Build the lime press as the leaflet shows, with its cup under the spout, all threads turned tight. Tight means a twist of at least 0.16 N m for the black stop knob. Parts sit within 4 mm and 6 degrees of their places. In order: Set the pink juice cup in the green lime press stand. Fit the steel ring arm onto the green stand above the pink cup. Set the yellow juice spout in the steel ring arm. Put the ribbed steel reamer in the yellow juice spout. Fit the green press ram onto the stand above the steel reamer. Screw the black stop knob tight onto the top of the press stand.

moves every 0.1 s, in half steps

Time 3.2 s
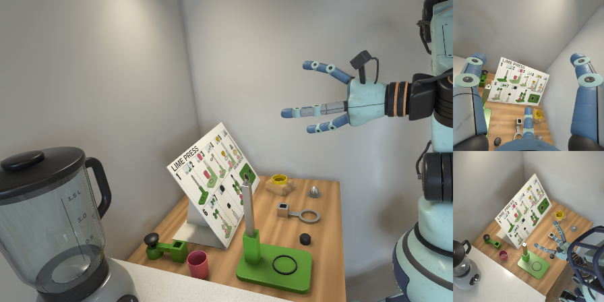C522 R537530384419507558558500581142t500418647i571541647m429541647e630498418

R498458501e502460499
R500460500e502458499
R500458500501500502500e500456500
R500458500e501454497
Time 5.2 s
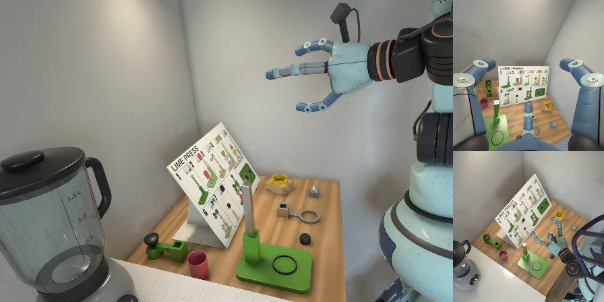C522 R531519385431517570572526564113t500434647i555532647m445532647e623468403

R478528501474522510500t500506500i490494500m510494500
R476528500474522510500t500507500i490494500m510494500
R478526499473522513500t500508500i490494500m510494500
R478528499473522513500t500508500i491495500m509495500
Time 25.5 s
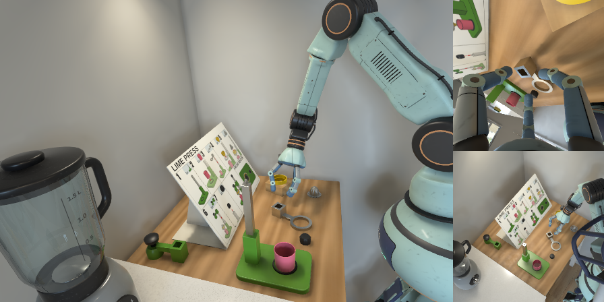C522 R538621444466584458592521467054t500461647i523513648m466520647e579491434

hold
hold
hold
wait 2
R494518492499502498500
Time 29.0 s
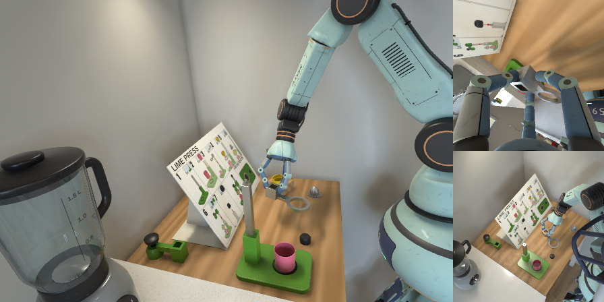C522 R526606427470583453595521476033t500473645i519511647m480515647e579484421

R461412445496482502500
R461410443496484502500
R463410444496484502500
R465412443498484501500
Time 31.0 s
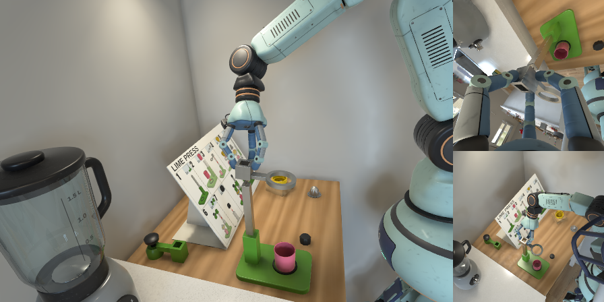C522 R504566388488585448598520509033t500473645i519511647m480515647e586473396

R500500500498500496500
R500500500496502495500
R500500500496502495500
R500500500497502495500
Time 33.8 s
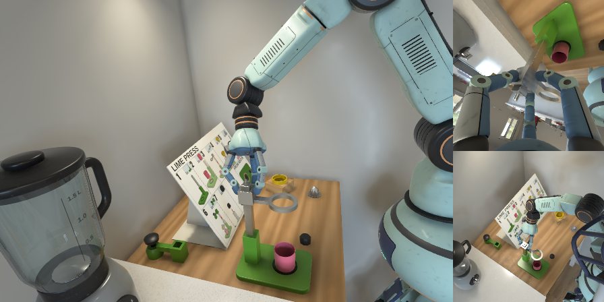C522 R504584387493582443599512505033t500473645i519511647m480515647e576479400

R501546502
R500546500
R501546502
R501548502
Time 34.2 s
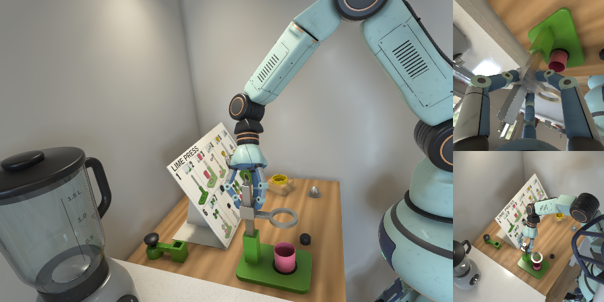C522 R504594387493582443599512505033t500473645i519511647m480515647e570482402

R501546502
R501542502
R501536502
R501528502
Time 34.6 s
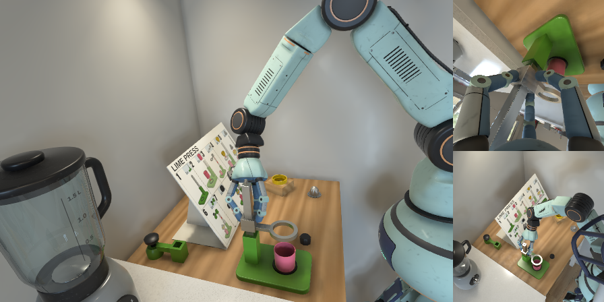C522 R504603387493582443599512505033t500473645i519511647m480515647e565487404

R503520501
R501514502
R501512502
hold
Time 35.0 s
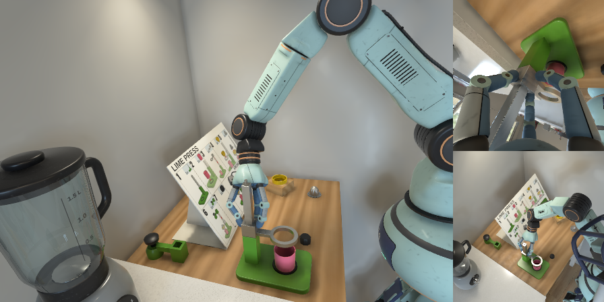C522 R504607387493582443599512505033t500473645i519511647m480515647e563488405

R501500502
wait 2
Rt500488500m488507500
Rt500482500m489506500
Rt500480500m490506499
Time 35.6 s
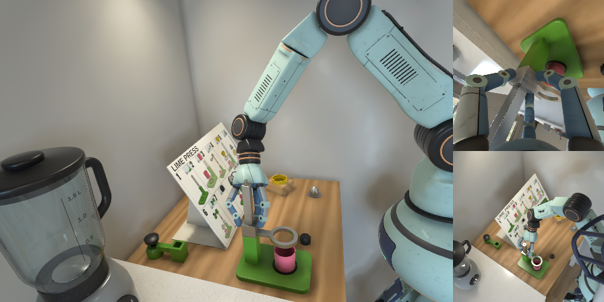C522 R505607388493582443599512504044t500464645i519511647m473518647e562489405

R499502498t500494500m489506499
Rt500503501m495502500
Rt500506501m498499500
Rt500504501
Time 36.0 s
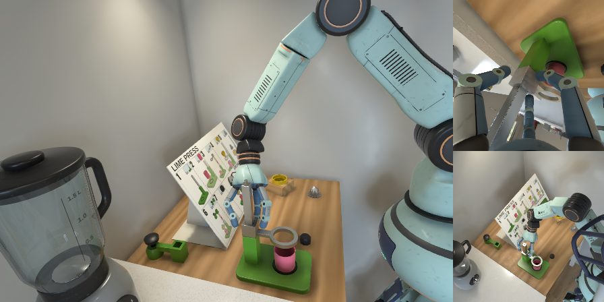C522 R504607387493582443599512504053t500459646i519511647m465522647e562489405

hold
hold
Rm500499500
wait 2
R502476514t500492500i522512499m494503500
R506452532501498502500t500491500i523513499m493504500
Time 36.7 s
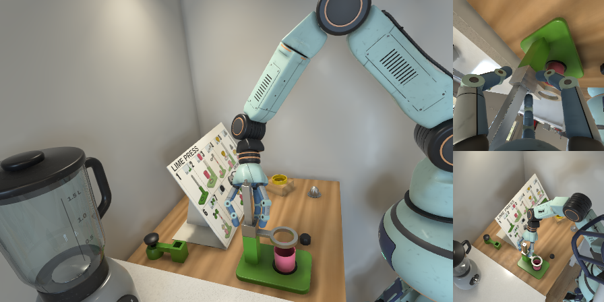C522 R504605388493582443599512504056t500459646i523513647m465520647e563488405

R518442553506492508500t500493500i519511499
R527450569510482517500
R541476584518464534500
R550506594526448547500
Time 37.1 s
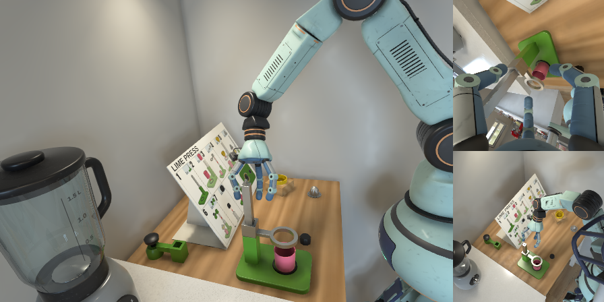C522 R510596403488585448595525520079t500452646i541524646m459524647e573482407

R549518596531446552500
R547522593533450548500
R544522590536452545500
R540520587537456542500
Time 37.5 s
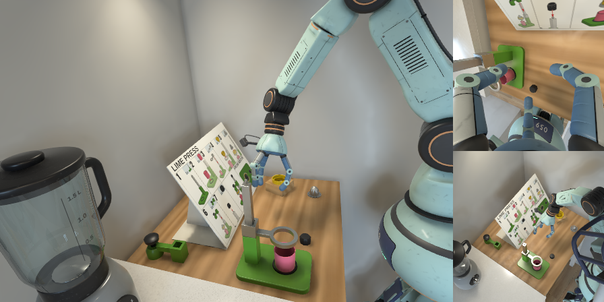C522 R520600424473588462564546561080t500452646i542524646m459524647e581479411

R539518583538458540500
R540518581541458536500
R538518577541460532500
R537518575544460528500
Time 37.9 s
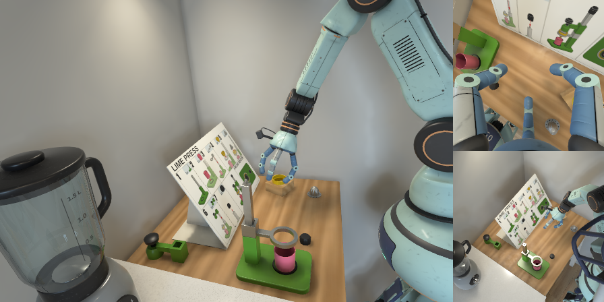C522 R528604443457587476528538588080t500452646i542524646m459524647e586479417

R535516572544462524500
R538516573545462521500
R537516571546464518500
R536516569547466516500
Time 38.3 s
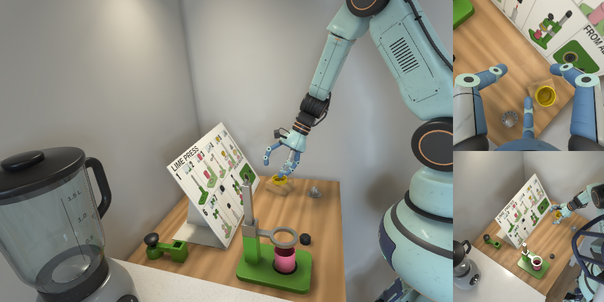C522 R536607459447584491498509600080t500452646i542524646m459524647e590480424

R536518567548468513500
R534516564547470511500
R528512551537476509500
R519508535527484505500
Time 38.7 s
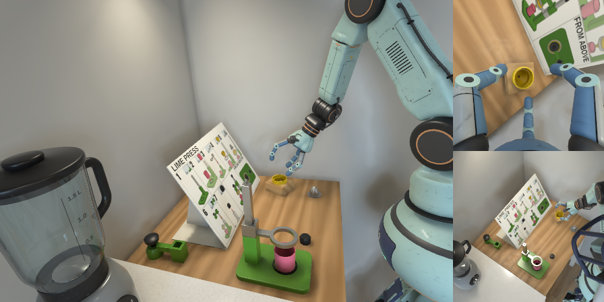C522 R543611473439579505477476594080t500452646i542524646m459524647e593483431

R508506518516492501500
hold
hold
hold
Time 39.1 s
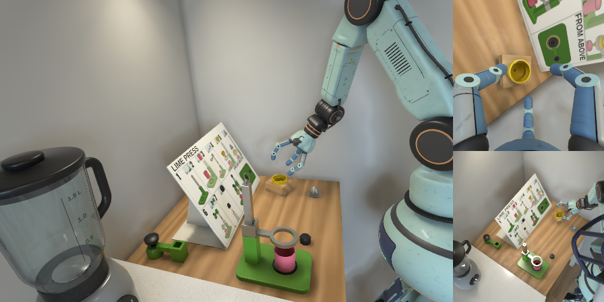C522 R544611476438578509474470592080t500452646i542524646m459524647e593484433

hold
R486516502500498500500
R473532504
R470538503
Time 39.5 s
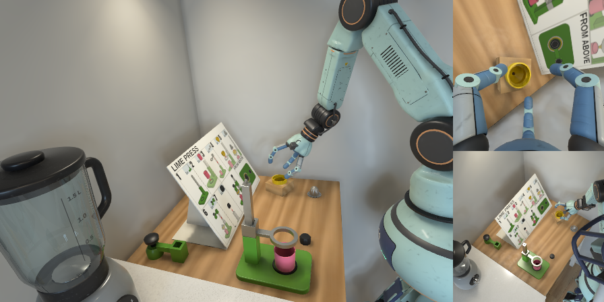C522 R540616476438578508473470591080t500452646i542524646m459524647e590487435

R473534504
R477530502
R479526503
R488516503
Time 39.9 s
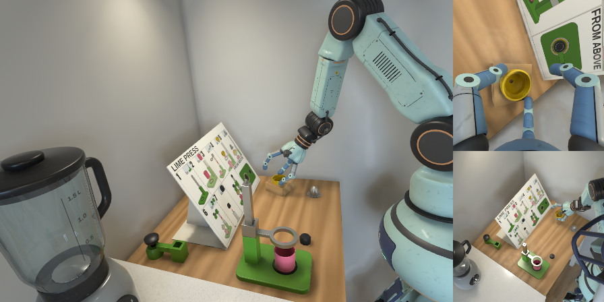C522 R535622477438578508473470591080t500452646i542524646m459524647e586492439

hold
hold
hold
hold
Rt500508500m507496500
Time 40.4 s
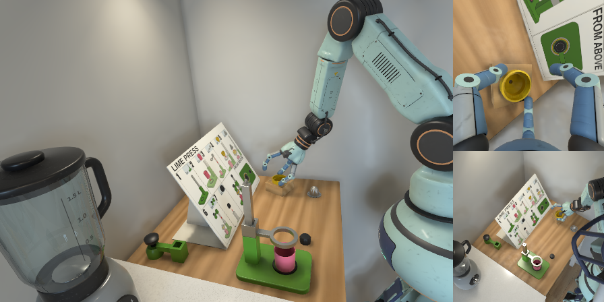C522 R535622477438578508473470591079t500453646i542524646m459524647e585492440

hold
hold
Rt500503500
Rt500504500m504497500
Rt500505500m505496500
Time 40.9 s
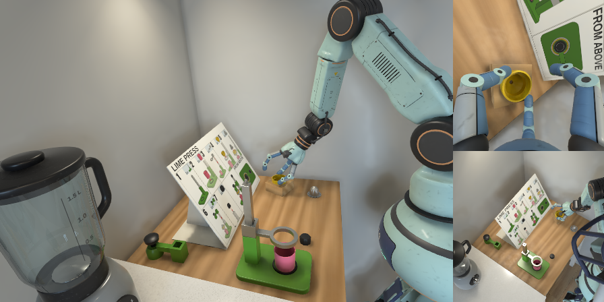C522 R535622477438578508473470591071t500459647i542524646m464521647e585492440

Rt500506499m506495499
Rt500506499m507494498
Rt500506499m506493498
Rm506492498
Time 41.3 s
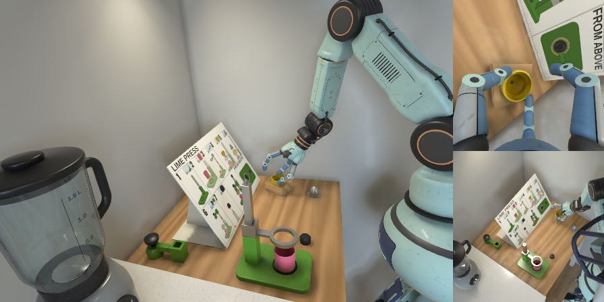C522 R535622477438578508473470591069t500460647i542524646m466521647e585492440

hold
hold
R500480500
R500460500
R501450497
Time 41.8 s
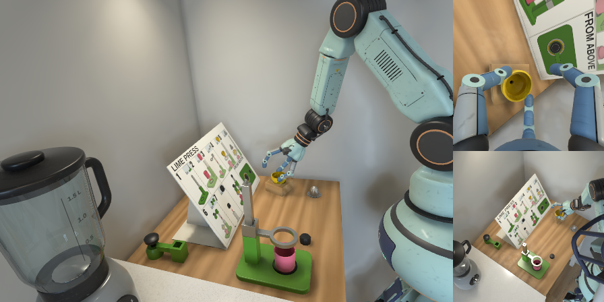C522 R535618477438578508473469591069t500460647i542524646m466521647e587490437

R498446492499498498500
R494438468501490497500
R489436439501480497500
R485448410501470497500
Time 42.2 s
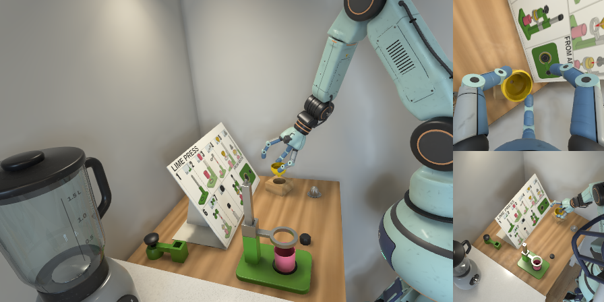C522 R534605470439579504466469589069t500460647i542524646m466521647e591481425

R481464397499464498500
R479470388499462498500
R480472386498460501500
R482472385498460501500
